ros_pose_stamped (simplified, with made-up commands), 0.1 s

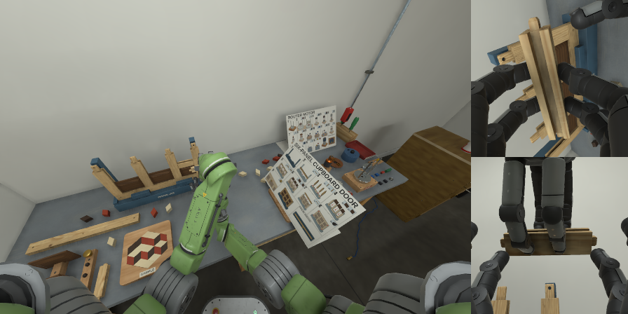R 510 102 315, 53 24 82, 43 -90 -2, 126, tips 18 -74 146, 18 74 147, -18 51 153, -18 -52 152. L 547 123 346, 67 32 -67, -70 -4 -71, 16, tips 19 12 146, 18 -20 146, -18 -11 146, -18 21 146. Base. Head 0 45. Camera 113 1 830, 71 0 -71, 0 -100 0
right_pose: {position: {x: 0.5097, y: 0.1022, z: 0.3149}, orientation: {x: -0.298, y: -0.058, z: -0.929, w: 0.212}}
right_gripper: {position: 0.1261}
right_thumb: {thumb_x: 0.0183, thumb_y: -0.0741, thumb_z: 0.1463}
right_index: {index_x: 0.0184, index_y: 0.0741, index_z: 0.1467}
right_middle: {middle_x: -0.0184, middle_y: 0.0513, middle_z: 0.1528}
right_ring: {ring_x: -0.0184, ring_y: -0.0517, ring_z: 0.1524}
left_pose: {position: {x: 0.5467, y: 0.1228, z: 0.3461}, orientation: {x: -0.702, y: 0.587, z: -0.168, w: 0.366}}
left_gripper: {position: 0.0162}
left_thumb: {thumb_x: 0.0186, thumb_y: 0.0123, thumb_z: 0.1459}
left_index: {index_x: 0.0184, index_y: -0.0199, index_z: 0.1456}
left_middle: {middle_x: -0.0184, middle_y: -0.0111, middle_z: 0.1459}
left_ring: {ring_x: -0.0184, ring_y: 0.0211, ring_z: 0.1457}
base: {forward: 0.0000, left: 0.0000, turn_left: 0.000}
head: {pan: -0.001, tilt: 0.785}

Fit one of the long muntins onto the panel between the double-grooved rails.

right_pose: {position: {x: 0.4975, y: 0.0781, z: 0.3327}, orientation: {x: -0.250, y: 0.024, z: -0.941, w: 0.227}}
right_gripper: {position: 0.1260}
right_thumb: {thumb_x: 0.0183, thumb_y: -0.0744, thumb_z: 0.1464}
right_index: {index_x: 0.0184, index_y: 0.0735, index_z: 0.1468}
right_middle: {middle_x: -0.0184, middle_y: 0.0671, middle_z: 0.1491}
right_ring: {ring_x: -0.0184, ring_y: -0.0678, ring_z: 0.1488}
left_pose: {position: {x: 0.5668, y: 0.1255, z: 0.3726}, orientation: {x: -0.699, y: 0.597, z: -0.159, w: 0.359}}
left_gripper: {position: 0.0014}
left_thumb: {thumb_x: 0.0184, thumb_y: -0.0132, thumb_z: 0.1316}
left_index: {index_x: 0.0184, index_y: 0.0160, index_z: 0.1271}
left_middle: {middle_x: -0.0184, middle_y: 0.0248, middle_z: 0.1232}
left_ring: {ring_x: -0.0184, ring_y: -0.0136, ring_z: 0.1283}
base: {forward: 0.0000, left: 0.0001, turn_left: 0.000}
